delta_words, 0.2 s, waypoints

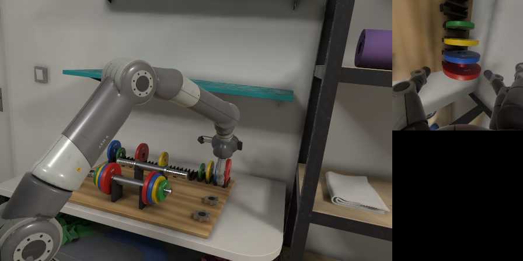R 153 414 1102, 15 85 50, 26 -53 81, 127, tips 0 -76 176, 30 124 157, 0 74 179, -30 125 157. Base. Camera 522, 2 24 97, 100 -9 0

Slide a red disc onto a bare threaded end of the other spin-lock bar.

R right 9 down 2 away 13 tipaway 1 tipright 1 open 1t500499500i500500500m500500500r500500500 B500500500
